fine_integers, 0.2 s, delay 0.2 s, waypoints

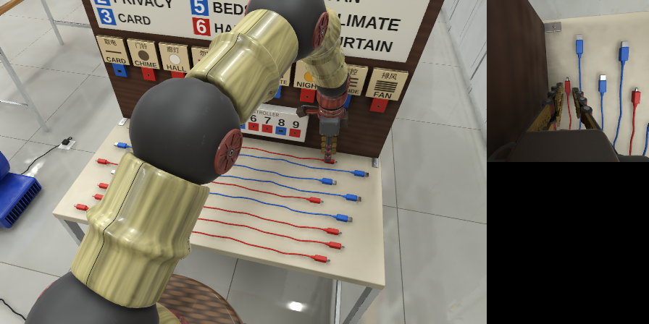R 720 -304 47, 7 -13 -99, -100 6 -7, 21. Camera -42 -175 820, 66 12 -74, 17 -99 -1
71999,-30430,4685,21124,-22557,2198,2082

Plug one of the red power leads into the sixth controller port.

71570,-30202,2432,20886,-22648,1914,2180
